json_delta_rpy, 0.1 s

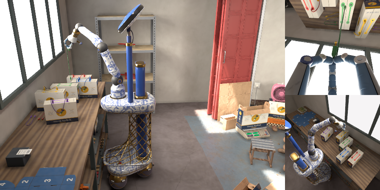R 542 -217 575, 57 -25 -78, 50 86 9, 0, tips 0 -7 133, 9 7 134, -6 3 134. Base. Camera -28 2340 1039, -6 -93 -36, -100 7 -1

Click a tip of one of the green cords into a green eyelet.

{}
